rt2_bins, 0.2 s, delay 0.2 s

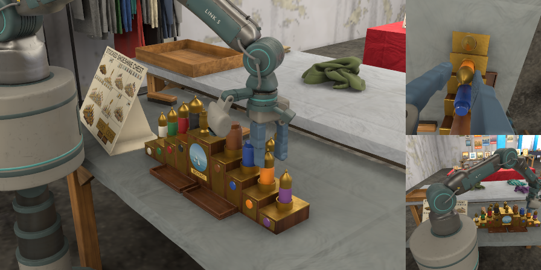R 489 -532 862, 0 1 -100, -100 -1 0, 44. Base. Camera -52 -1373 1340, 39 84 -38, 90 -43 -3

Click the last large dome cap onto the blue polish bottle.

0 142 148 151 128 128 128 132 128 128 128
